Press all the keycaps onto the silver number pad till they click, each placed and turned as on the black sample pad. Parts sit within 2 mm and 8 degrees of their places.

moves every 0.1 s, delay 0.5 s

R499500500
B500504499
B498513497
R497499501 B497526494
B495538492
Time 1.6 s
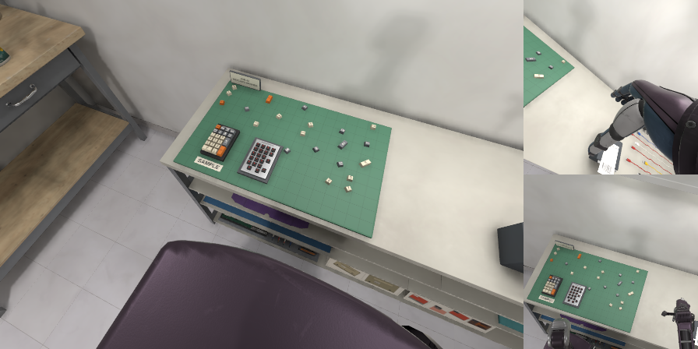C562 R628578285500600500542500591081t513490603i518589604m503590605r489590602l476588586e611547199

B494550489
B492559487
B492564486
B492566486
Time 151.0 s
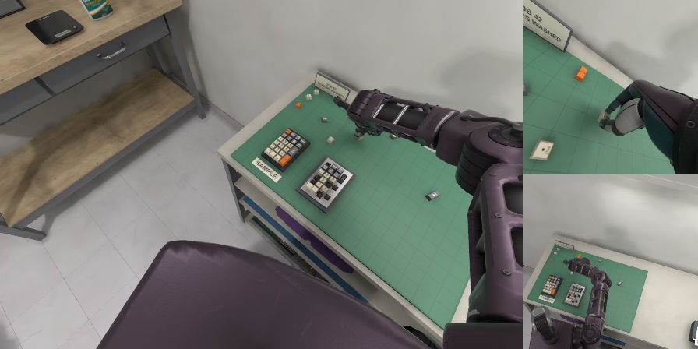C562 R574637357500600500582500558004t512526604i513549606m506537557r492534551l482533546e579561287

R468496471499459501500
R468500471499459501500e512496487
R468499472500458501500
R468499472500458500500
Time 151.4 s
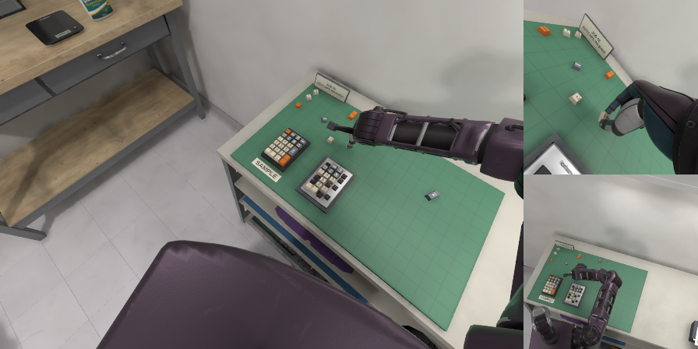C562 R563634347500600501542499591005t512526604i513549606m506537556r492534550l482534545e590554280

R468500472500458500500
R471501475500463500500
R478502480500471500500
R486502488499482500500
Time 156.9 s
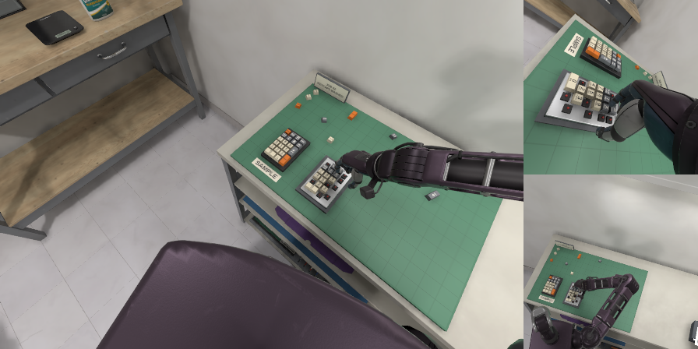C562 R557632317502600494460506591027t512513604i512568606m505537562r492533555l482533549e605547261

R550503494501537499500e502502490
R549502494500536499500
R549503494500536500500
R549502495500536500500
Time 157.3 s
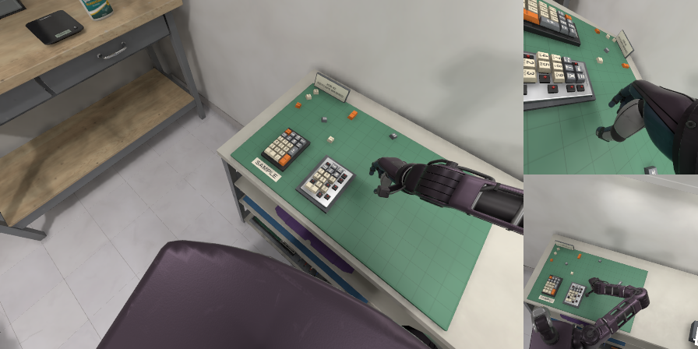C562 R576632314499600499508501600026t512513604i513566606m505537562r492533555l482533549e612557244

R548503494500535499500
R538502495500529499500
R526501497500521499500e499496507
R513500499500511499500
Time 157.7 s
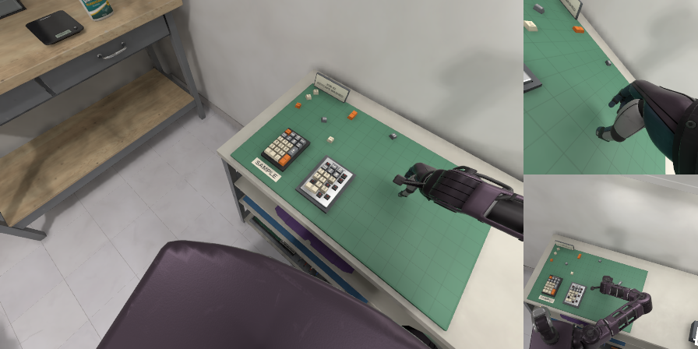C562 R596634312500600500554500584026t512513604i513566606m505537562r492533555l482533549e613558239

hold
hold
hold
hold
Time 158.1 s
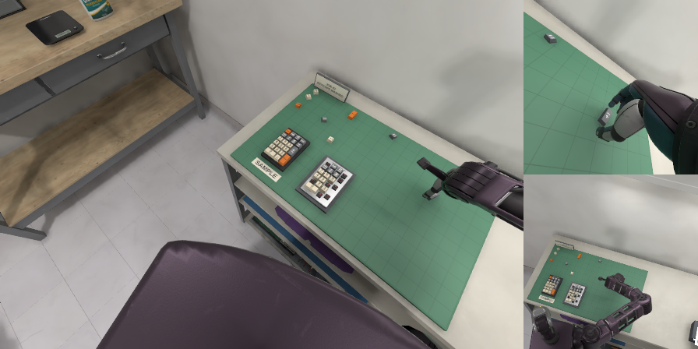C562 R614635310500600500586500552026t512513604i513566606m505537562r492533555l482533549e612560239

hold
hold
R500510500
R501519500
R501519500500499501500
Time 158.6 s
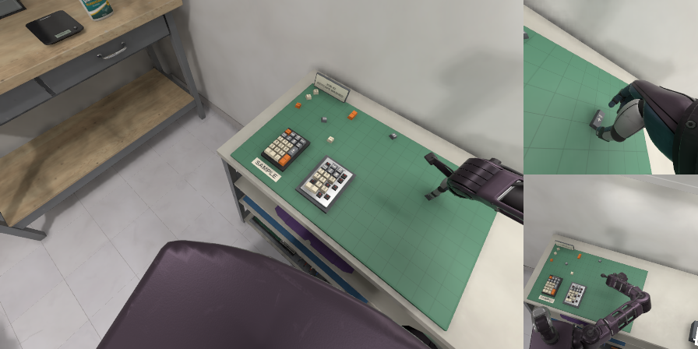C562 R618635310500600500590500543026t512513604i513566606m505537562r492533555l482533549e612559241

R500512501t500505500i500495500
R500505500500500500500
Ri500495500
R499500500t500504500i500494500
R499500500t500501500i500494500
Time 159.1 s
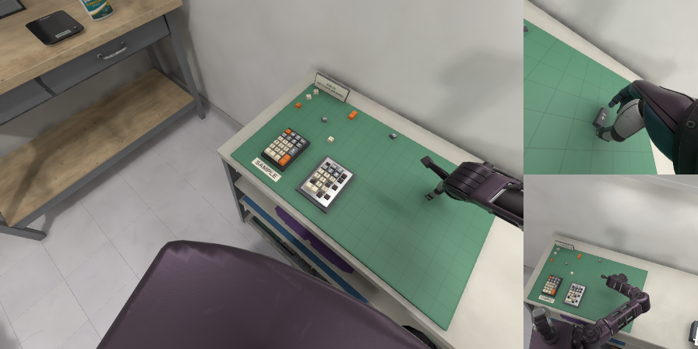C562 R619640310500600500590500543026t512513604i513566606m505537562r492533555l482533549e611561242

Rt500503500i500495499
Rt501505499i501494498m501500497r500500498l500500498
Rt501506499
Rt501508499i501493499r500500497l500500498
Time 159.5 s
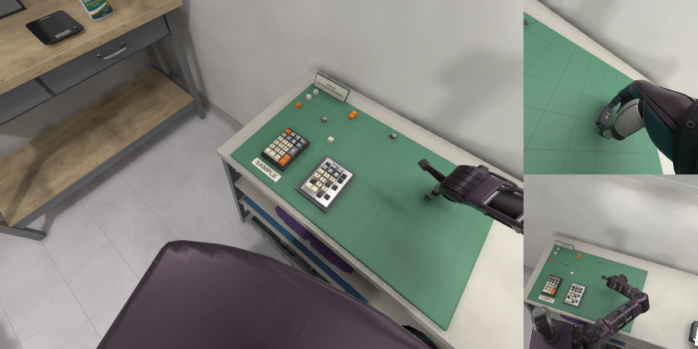C562 R619642310500600500590500543020t512517604i513562606m505537562r492533555l482533549e611563243

Rm500500497l500500498
R499495500i500493499r500500498
R499486500
R496482500500496500500m500500498r500501498l500501499
R492487500500490500500
R485494501500480500500e503493491
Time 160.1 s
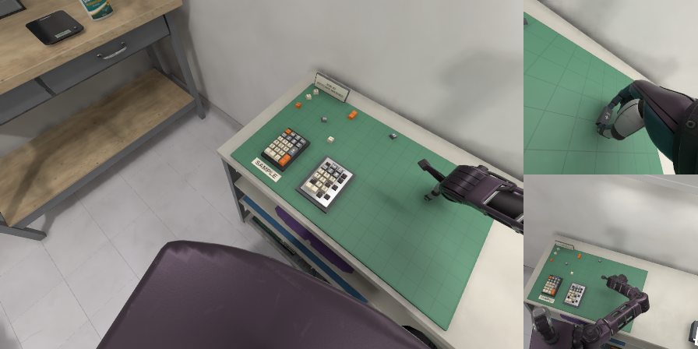C562 R619642310500600500590500543019t513517604i513560605m506537560r492533553l482533548e611563243

R478497501500469500500e504492486
R473497501500462500500e504492484
R471497501500459500500e503494486
R471497501500458500500e503491488
